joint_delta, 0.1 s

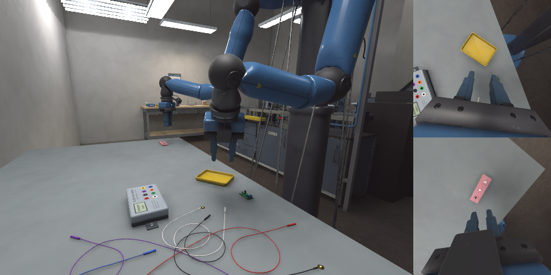R joints 53 10 93 0 -103 3, 330 -546 119, 0 0 -100, -83 -56 0, 21. L joints -8 6 93 24 -110 67, 419 85 116, -24 -35 -91, -81 59 -1, 36. Torso joints 845. Base. Camera 730 495 271, -52 -83 -20, -85 53 1

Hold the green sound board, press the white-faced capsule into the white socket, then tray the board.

R513530436502538633500 L602464467602524512500 B500500500
